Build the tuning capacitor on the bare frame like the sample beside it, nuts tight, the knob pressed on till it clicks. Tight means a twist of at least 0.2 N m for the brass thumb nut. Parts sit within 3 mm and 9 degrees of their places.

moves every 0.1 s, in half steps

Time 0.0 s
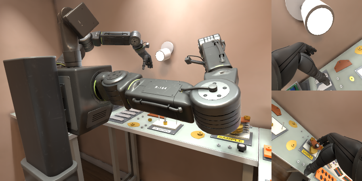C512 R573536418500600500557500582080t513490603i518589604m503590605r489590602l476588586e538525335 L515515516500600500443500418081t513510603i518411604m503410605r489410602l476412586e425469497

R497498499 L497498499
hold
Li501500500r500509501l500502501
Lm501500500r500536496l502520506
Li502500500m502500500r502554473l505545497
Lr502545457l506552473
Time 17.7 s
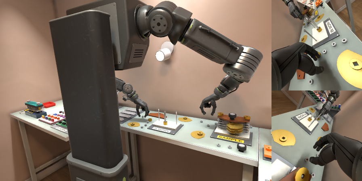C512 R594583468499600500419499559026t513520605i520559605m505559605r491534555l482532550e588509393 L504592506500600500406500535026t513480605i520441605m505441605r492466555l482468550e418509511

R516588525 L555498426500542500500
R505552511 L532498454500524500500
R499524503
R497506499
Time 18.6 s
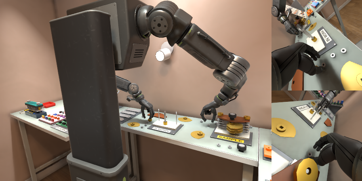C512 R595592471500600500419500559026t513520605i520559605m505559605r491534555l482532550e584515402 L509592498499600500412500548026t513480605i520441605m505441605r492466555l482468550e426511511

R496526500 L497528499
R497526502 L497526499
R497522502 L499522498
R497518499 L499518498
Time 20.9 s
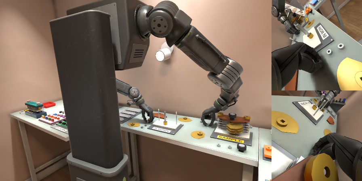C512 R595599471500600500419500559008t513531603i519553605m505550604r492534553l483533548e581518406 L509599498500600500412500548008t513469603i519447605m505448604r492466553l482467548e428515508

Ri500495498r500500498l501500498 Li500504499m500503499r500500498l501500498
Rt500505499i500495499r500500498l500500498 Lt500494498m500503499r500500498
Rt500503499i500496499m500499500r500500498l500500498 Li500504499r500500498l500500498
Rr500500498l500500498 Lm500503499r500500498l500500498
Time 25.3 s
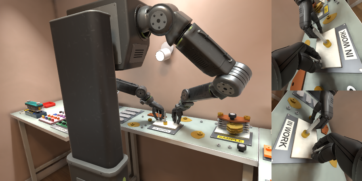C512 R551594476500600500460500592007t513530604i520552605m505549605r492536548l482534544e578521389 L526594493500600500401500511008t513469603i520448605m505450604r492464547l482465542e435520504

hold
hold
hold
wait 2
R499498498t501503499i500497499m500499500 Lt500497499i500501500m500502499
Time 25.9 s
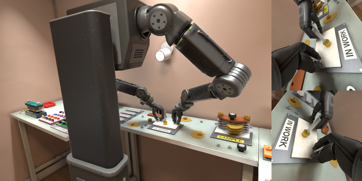C512 R551595476500600500460500592007t513530604i520552605m505549605r492536548l482534544e577521389 L526595493500600500401500511008t513469603i520448605m505450604r492464547l482465542e436520504

R499494498t499500500i500499500m500499500 L497494499t500499500i500501500m500501500
R499480498t500499500i500501500m500501500 L497482499t500501500i500499500m500499500e499488510
R497462499t500498500i500502500m500502500 L497464499t500502500i500498500m500498500
R497434499t500498500i500503500m500503500 L497434499t500502500i500497500m500497500
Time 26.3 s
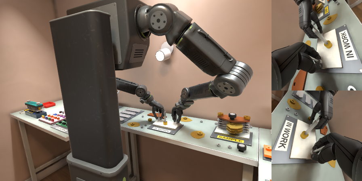C512 R551591476500600500460500592011t513528604i520554605m505550605r492536548l482534544e578520388 L526591493500600500401500511011t513471604i520446605m505448604r492464547l482465542e435519505

R496408498t500497500i500503500m500504500 L497408499t500503500i500497500m500497500
R498396497t500494500i500505500m500507500r500499502l500499502 L498396497t500504500i500497500m500496500
R503402498t500494500i500503500r500498503l500499503 L493400500500498500500t500505500r500502502l500501501
R525428499500502500500r500498503 L474426507500490500500t500505500m500497500r500502505l500502504
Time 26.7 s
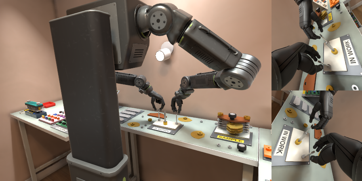C512 R552575476500600500460500592022t513523604i520558605m505557605r492534551l482533546e582515386 L526575494500600500401500510019t513475604i520443605m505444605r492465548l482465543e432514509

R549460500500506500500t500497500m500502500r500498503 L449456520499482498500t500505501i500498500m500497501r500501504l500501503
R584496499500510500500t500498500i500501500m500502500l500500501 L416492531497468499500t500509501i500493500m500492501r500500503l501501505
R612524498500514500500r500500502l500500501 L387518542496456498500t500511501i500490500m500490501r500500502
R632542500500518500500l500500501 L370536548496444498500m500492500l501501503
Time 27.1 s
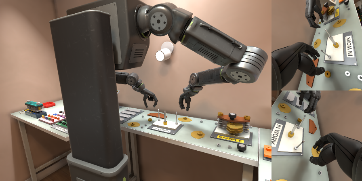C512 R566575476500600500465500594025t513521604i520559605m505559605r492533553l482533547e586509384 L513574499501600499400501492037t513485605i520435605m506435606r492466552l482467548e419513509

R641552499500520500500r500500501l500500501 L360546552496436498500r500500502e370504451
R645558499500522500500r500500501l500500501 L359552553496432498500l500500502
R645558499500522500500r500500501l500500501 L359552553496428498500r500500502
R640558497501522497500r500501502l501499502 L359554553494430499500l500500501
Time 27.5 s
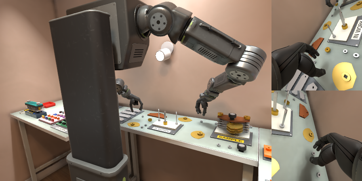C512 R590584476499600500477500597026t513520604i520559605m505559605r492533554l482533549e587509387 L490582508504600497411502454043t513488605i520433605m506433605r492466554l482467550e398514500

R628554498501518497500 L359552553494432499500
R605544498501514497500l500500501 L362552551494438499500r500500501
R577532499 L372548547497446499500
R544520499 L397538539497460499500
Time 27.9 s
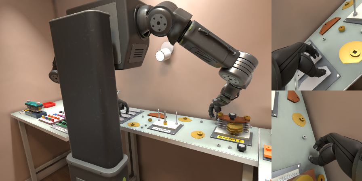C512 R606591476499600500484500599026t513520604i520559605m505559605r492534556l482533550e585513393 L471589515506600495429501429043t513488605i520433605m506433605r492466555l482467550e385512490

R520510497499502498500 L424528529498472501500
L456516516
L476508508e494494501
Le500496504
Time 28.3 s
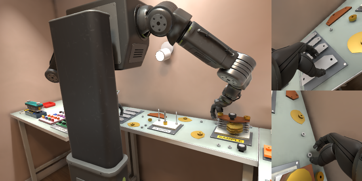C512 R608592476500600500485500599026t513520604i520559605m505559605r492534556l482533550e585514395 L460593519506600495439500421043t513489605i520433605m506433605r492466555l482467550e381510488

hold
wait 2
Lt500501500i500499501
Lt499506500i498493501m499509496
Lt500513500i496486500m499522484
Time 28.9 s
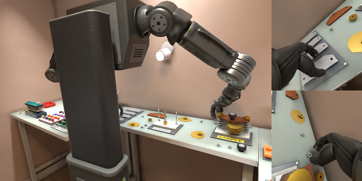C512 R608592476500600500485500599026t513520604i520559605m505559605r492534556l482533550e585514395 L460593519506600495439500421045t513490605i520430606m505434605r492466555l482467550e381510488

Lt500518499i495482498m499528468
Lt500517498i494485497m500520464
Li498492498m500510475
Li498497499m501502488
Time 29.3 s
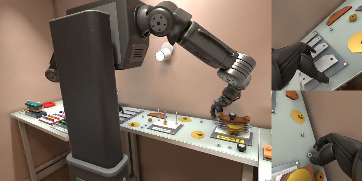C512 R608592476500600500485500599026t513520604i520559605m505559605r492534556l482533550e585514395 L460593519506600495439500421058t513508604i514413604m504462570r492466555l482467550e381510488

Lm501501495
hold
Lm500500499
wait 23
R500508500 L501502497t500493501i500506501
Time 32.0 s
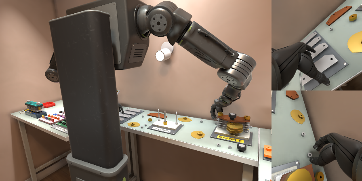C512 R608592476500600500485500599026t513520604i520559605m505559605r492534556l482533550e585514395 L460593519506600495439500421061t512511603i513411604m505463563r492466555l482467550e381510488

R500518500 L502504496t500490499i499513496
R500526500 Lt500486494i500517489
R500526500 Lt500487488i500512487
R499524498 Lt500490494i500502499
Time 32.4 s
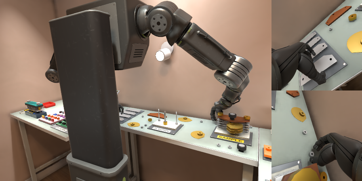C512 R609596476500600500485500599026t513520604i520559605m505559605r492534556l482533550e583516397 L461594519506600495439500421034t513494596i513430593m505463563r492466555l482467550e381510488

R499518498t500502500i500497500m500498500 Lt500494498i500503501m500500498r500500498l500500498
R499514498t500507500i500492500m500492500 Lt500499497i500501498m500500499r499500500l500500499
R499508498m500493500 L499500498t500501499i500500499
Rt500505499i499498499m500498499r500500499l500500499 L497508499t500499499i500501500m500500499r500500499
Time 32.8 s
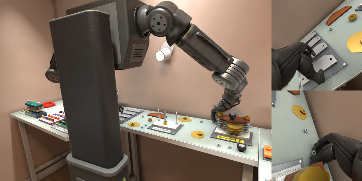C512 R609599476500600500485500599013t513526604i520552605m505553605r492534556l482533550e582517399 L461594519506600495439500421032t513491594i512430595m505463561r491466555l482467549e381510488

Rt500499500i500498500m500499500r499500500l501500500 L496516500t500502498i500500497m500500501r500500501l500500501
Rt500503500i500496500m500496500 L496524500t500500499i500499500
Rt500502501i500496501m500497501 L497528499t500499500i500501499m500500501r500499500l501500500
Ri500496500m500496501 L499526498t500500498i500500498r500499500
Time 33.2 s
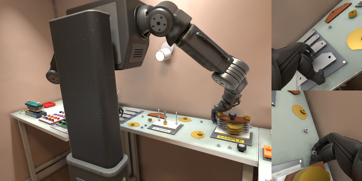C512 R609599476500600500485500599010t513527605i520550606m505550605r491534556l482533550e582517399 L460598519506600495439500421031t513491593i513430594m505463562r492466555l482467550e382512487

Rt500501500i500499500m499500500 L499522498t500498499i500502499
Rt501505498i499497499m500498499r500500499l500500499 L499514498t500496498i501504499m500500498r500500499l500500499
Rt501507497i499496498m500498498r500500497l500500498 Lt500499498i500501499m500500501r500501500l500500501
Rt501508497i499495498m500496498 L501502497t500497499i500502499m500500501
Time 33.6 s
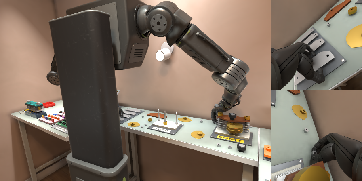C512 R609599476500600500485500599008t513529604i520549605m505549605r491534554l482533549e582517399 L460600519506600495439500421028t513489591i513433592m505463562r492466555l482467550e383514487

Rt500507498i499495498l501500498 L502500496t500497499i500505499r500500501l500500501
Rr500500498l501500498 Lt501495500
Ri499495499r500500498 Lt501496500i501505500
Rr500500498l500500498 Lt500499500i500501500
